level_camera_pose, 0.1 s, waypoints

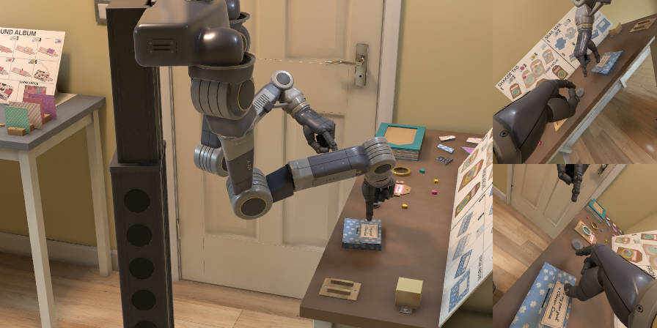R 307 807 1632, 2 100 7, 23 -7 97, 41, tips 16 20 124, 21 109 123, 6 43 74, -10 40 66, -21 39 59. L 204 748 1842, 19 97 -16, -75 24 61, 0, tips 32 -78 94, 29 -110 122, 5 -40 64, -10 -38 58, -22 -38 54. Base. Camera 857, 0 38 92, 100 1 0
R577702658502600507523493597041t500500500i500500500m500500500r500500500l500500500 L551687711519597484425524561000t500500500i500500500m500500500r500500500l500500500 B500500500

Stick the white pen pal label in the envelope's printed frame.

R576700658502600506524493597045t500492501i498495502m500500501r500500501l499500500 L551687711519597484425524561001i500501500l500501501 B501500500
